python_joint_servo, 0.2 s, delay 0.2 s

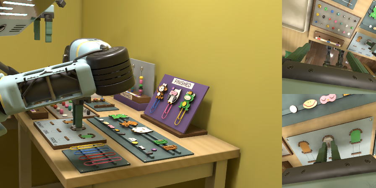R joints 146 36 -95 121 -74 88 -89, 426 -121 21, 1 0 -100, -11 -99 0, 13. L joints 168 38 -84 96 128 -115 68, 425 193 264, 0 0 -100, 0 -100 0, 110. Torso joints 236. Base. Camera -38 -1115 346, 57 80 -20, 82 -57 5
right.servo_j([2.555, 0.633, -1.651, 2.119, -1.289, 1.530, -1.561])
right.gripper.move(0.013)
left.servo_j([2.931, 0.669, -1.466, 1.677, 2.237, -2.009, 1.194])
left.gripper.move(0.110)
torso.move(0.236)
base.move(0.000, 0.000, 0.000)

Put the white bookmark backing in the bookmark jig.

right.servo_j([2.542, 0.632, -1.660, 2.122, -1.301, 1.526, -1.553])
right.gripper.move(0.009)
